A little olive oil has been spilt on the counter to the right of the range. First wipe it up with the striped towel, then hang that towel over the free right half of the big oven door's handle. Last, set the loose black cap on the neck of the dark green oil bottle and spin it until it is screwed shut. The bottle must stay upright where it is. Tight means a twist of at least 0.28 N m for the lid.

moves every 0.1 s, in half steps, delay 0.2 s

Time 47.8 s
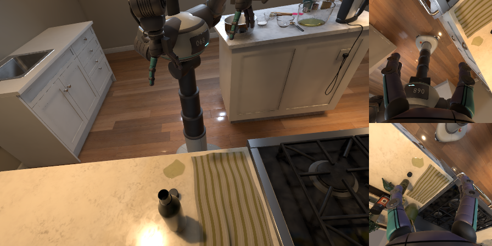C545 R479564362500600500569500572083t500450596i508549597m492549597e484515417 L536556396500600500431500428083t500550596i508451597m492451597e541529449

hold
R500504500 L500504500
R500516500e500516500 L500516500e500516500
R500530500e500534500 L500530500e500534500
R500542500e500542500 L500542502e502542502
R500552500e500542500 L500552502e506540503
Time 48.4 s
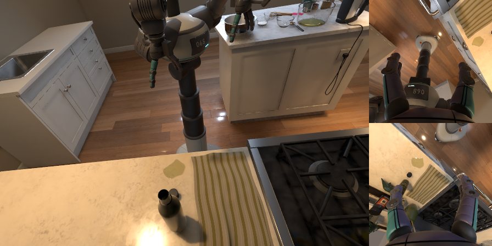C545 R479567362500600500569500572083t500450596i508549597m492549597e484516417 L536559396500600500431500428083t500550596i508451597m492451597e541530449

R500548502e500540500 L500548500e502540502
R500542502e500540500 L498542500e500540500
R498538500e500540500 L498538500e500540500
R498536500e500540500 L500536500e500540500
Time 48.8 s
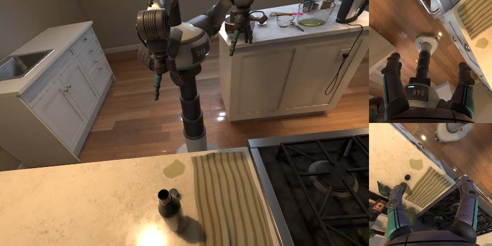C545 R479577362500600500569500572083t500450596i508549597m492549597e484525416 L536568396500600500431500428083t500550596i508451597m492451597e542539450

R500538500e500540500 L500538500e500540500
R500538500e500540500 L500538502e500540500
R500532502e500540502 L500532502e496540498
R500520502e498532502 L500520500e492532497
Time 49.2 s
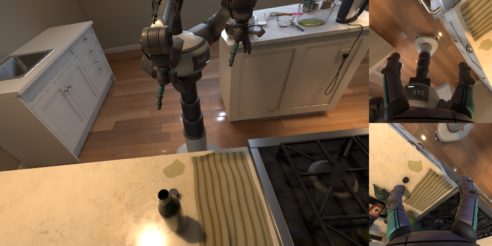C545 R479587362500600500569500572083t500450596i508549597m492549597e484534416 L536578396500600500431500428083t500550596i508451597m492451597e542548449

Le496516498
hold
hold
hold
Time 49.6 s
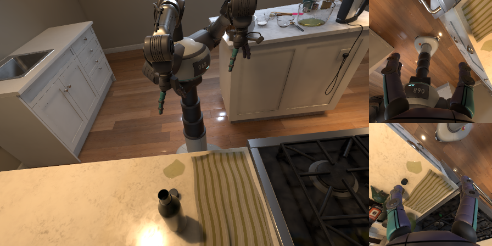C545 R479590362500600500569500572083t500450596i508549597m492549597e483541417 L536582396500600500431500428083t500550596i508451597m492451597e540555449

hold
R500502500
R502506500502504502500
R504512500507508505500e501502490
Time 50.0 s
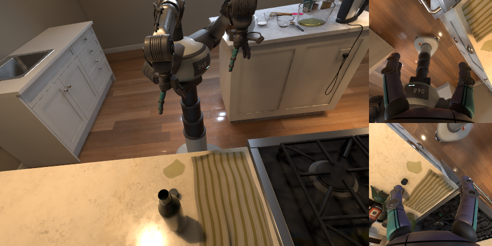C545 R479590362500600500569500572083t500450596i508549597m492549597e484540417 L536582396500600500431500428083t500550596i508451597m492451597e541554449

R504520502511510511500e498502482
R506526501514514515500e499504478
R508532501514516516500e501506474
R510538501514520520500e500508468
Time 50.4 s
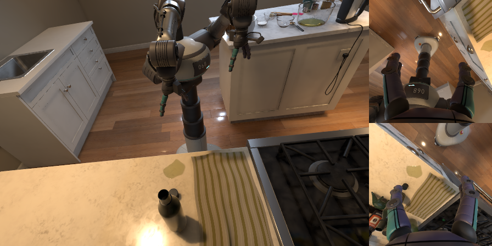C545 R480594362494600506574500568083t500450596i508549597m492549597e484541415 L536582396500600500431500428083t500550596i508451597m492451597e541554449

R512544503515522524500e500510462
R514546502513524527500e501512460
R516548502509526529500e501516456
R521550504505526530500e499520454
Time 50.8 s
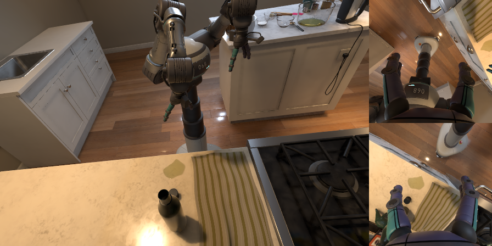C545 R482602362480596519583506556083t500450596i508549597m492549597e484543407 L536582396500600500431500428083t500550596i508451597m492451597e541554449

R523552503499526530500e496522452
R524552501493528529500e494524450
R528550501487530526500e492528451
R532548500482532522500e492532451
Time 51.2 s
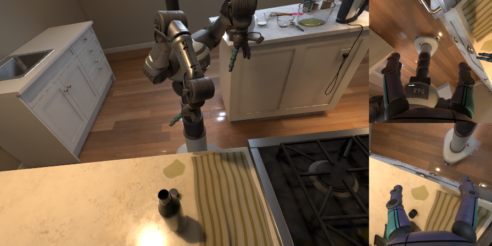C545 R486614363463589527589525539083t500450596i508549597m492549597e484547397 L536582396500600500431500428083t500550596i508451597m492451597e541554449

R536546498478534519500e490534451
R538542496473536513500e486536451
R540538493471540507500e485536455
R541534491468544502500e483538460
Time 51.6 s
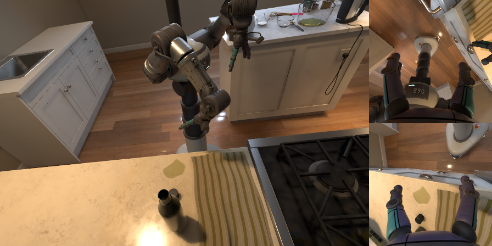C545 R494624363456586525590543512083t500450596i508549597m492549597e482554386 L536582396500600500431500428083t500550596i508451597m492451597e541554449

R543528489467550496500e479538462
R542522483467556492500e478538464
R540516479469558490500e476536469
R535510476470562487500e476536471
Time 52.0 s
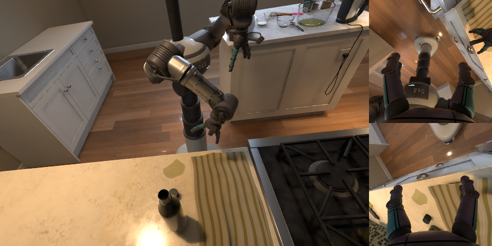C545 R502631361462590519587542476083t500450596i508549597m492549597e478562377 L536582396500600500431500428083t500550596i508451597m492451597e541555449

R529506470472564487500e475534475
R522502467476564487500e475532479
R518498466480562484500e476526483
R514496466482560486500e476526485
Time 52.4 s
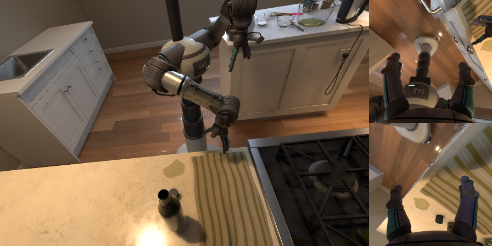C545 R511634354479597511564522427083t500450596i508549597m492549597e473570370 L536582396500600500431500428083t500550596i508451597m492451597e541554449

R508494467484556488500e478524486
R504494469486550487500e481518490
R503494473491542489500e483514494
R499494478493534493500e487512495
